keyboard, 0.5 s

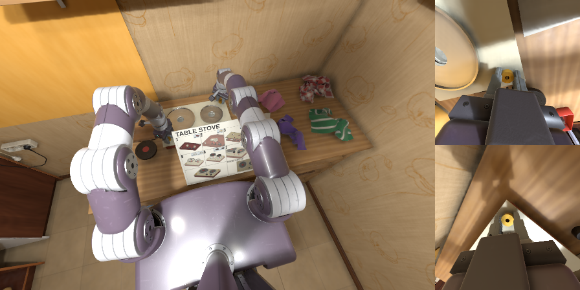R 21 751 708, -6 97 25, 86 17 -47, 27. L -259 758 444, 1 100 0, -25 1 -97, 27. Base. Camera 827, 0 88 47, 100 0 0

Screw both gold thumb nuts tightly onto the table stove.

R> w1 i1 q10 l3 z15 L> x11
